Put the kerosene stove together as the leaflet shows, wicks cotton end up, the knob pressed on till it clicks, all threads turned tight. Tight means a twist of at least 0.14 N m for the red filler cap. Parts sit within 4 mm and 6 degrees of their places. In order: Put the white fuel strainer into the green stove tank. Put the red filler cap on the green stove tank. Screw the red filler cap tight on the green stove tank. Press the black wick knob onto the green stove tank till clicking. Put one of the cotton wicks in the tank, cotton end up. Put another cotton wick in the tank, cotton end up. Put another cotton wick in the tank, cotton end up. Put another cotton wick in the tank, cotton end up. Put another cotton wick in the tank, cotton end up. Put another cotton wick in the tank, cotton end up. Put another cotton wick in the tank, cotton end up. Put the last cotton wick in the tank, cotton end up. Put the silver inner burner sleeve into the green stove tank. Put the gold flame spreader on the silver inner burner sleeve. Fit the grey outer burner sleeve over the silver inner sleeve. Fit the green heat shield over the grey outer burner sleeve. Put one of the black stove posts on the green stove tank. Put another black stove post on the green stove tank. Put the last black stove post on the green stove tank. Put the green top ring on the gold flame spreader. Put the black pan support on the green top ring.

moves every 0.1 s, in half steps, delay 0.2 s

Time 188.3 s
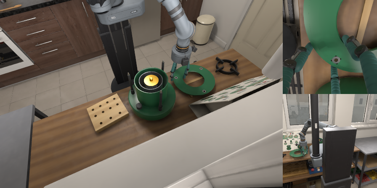C555 R541662398499600500594501466075e505547415

R502392501
R502392501
R500394500
R498394499
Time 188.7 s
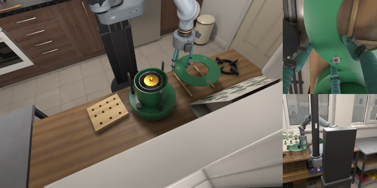C555 R540641398500600500594500465075e500532418

R491396496
R478400489e460452507
R457414478
R437434468
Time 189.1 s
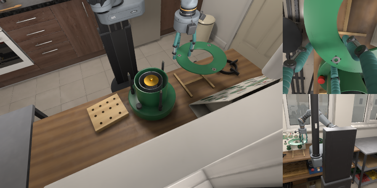C555 R539618397500600500594500466075e494518420

R420462460
R409484455500500500500
R407494454
R407494454
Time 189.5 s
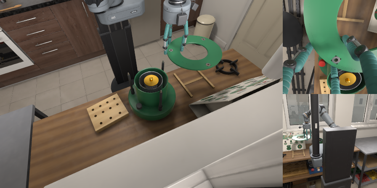C555 R524607390500600500594500466075e481510420

R407494454
R406494455
R407494454
R407494454498500499500
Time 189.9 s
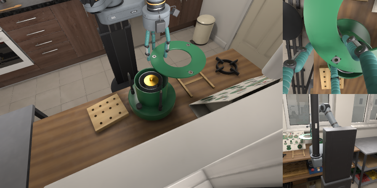C555 R507606381499600500594501466075e467506417

R406494455
R411496456
R431508466e457510488
R457520478
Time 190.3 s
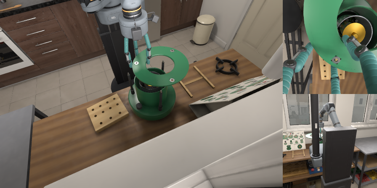C555 R484605370500600500594500467075e455505414

R480516490
hold
R500498500
hold
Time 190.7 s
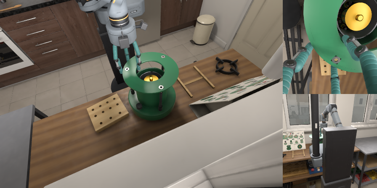C555 R475609366499600500594501466075e449507411

R500500500
R502510501499500494500
R503522502498500493500
R500528503
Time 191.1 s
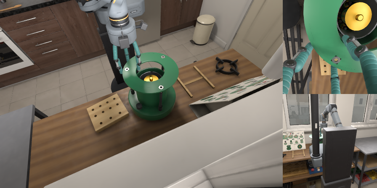C555 R476609366500600500594500466075e449507411

R500528500
R501524498
R500520500
hold
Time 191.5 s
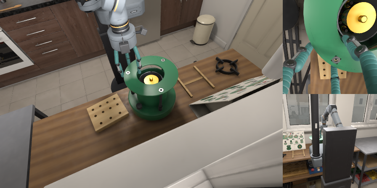C555 R476616367501600499594499466075e449509410

hold
R500502500
R501502498500500497500
hold
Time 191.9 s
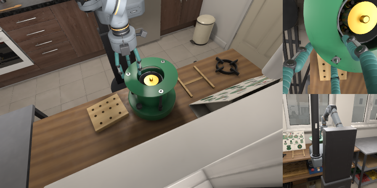C555 R476617367501600499594498466075e449510409

hold
R500502500501500498515
hold
R500502500
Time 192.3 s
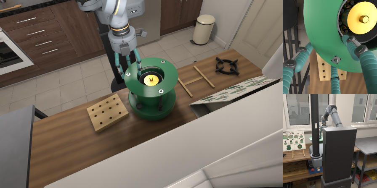C555 R476617367502600498594498466075e449510409

R499500502500500500500
R499494502
R500464500500498500500
R506438502500496500500
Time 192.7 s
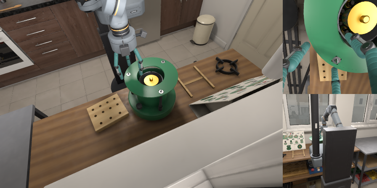C555 R476617367502600499594498466090e449510409

R537442510500492500500
R573466522500488500500
R597490527500484503500
R606504529500484503500
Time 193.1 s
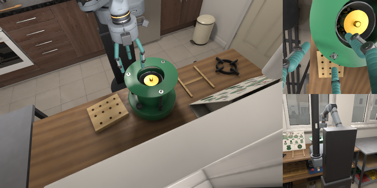C555 R478608368503600499595497469090e449506412

R605508530502484501500
R603506529500484500500
R603506529500484500500
R601508528498486499500
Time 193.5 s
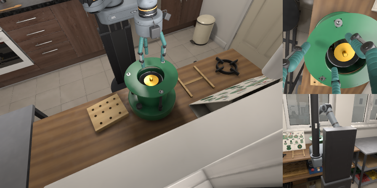C555 R503607374501600500598499482090e463507413

R588508525498488499500
R570504520501490498500e542522504
R539502511501494498500
hold
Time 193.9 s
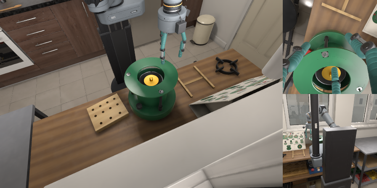C555 R521609379501600499600499491090e478511414

hold
hold
hold
B500507500
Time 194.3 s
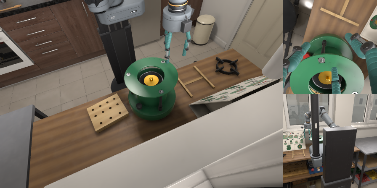C555 R526609381501600500600499494090e481513414

B500521500
B500536500
B500548500
B500555500
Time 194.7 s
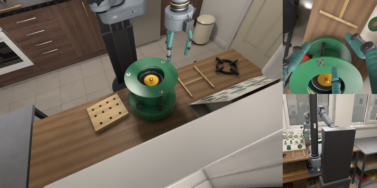C555 R530609382502600500600498494090e484513415

B500559500
B500559500
B500555500
B500547500
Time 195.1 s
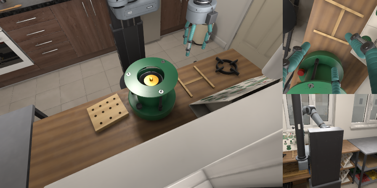C555 R553609392501600500600499494090e506513424

B500535500
B500521500
hold
hold
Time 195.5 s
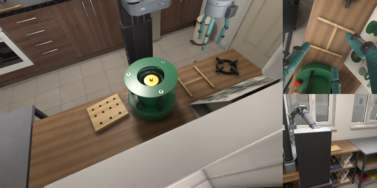C555 R572609399501600499600499494090e525513432

R521522505500496500538 B500500500
R552546514500492500500
R578564523500490500500
R581570522500488500500
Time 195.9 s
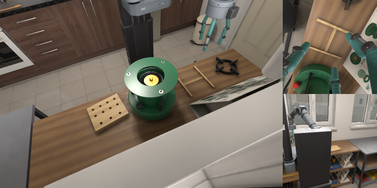C555 R574612400501600500600499496093e528514432

R575570520500488500500
R575568520498488499500
R581570522498488499500
R581570522498488499500
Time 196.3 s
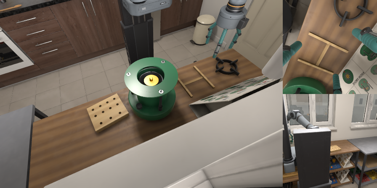C555 R591627405500600500600500504126e544526432

R579570521500488497500
R577572520500488497500
R576574519498488499500
R570578517497490498500
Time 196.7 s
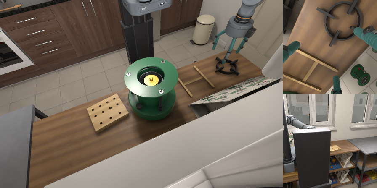C555 R608642410500600501599500513128e560540433

R550576513498490496500
R528564506500492497500
R513536500
R506512499
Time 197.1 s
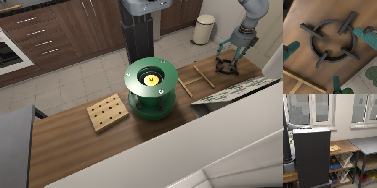C555 R620658413499600501598501521128e573556436

hold
R500500500
R500502500
R502514501
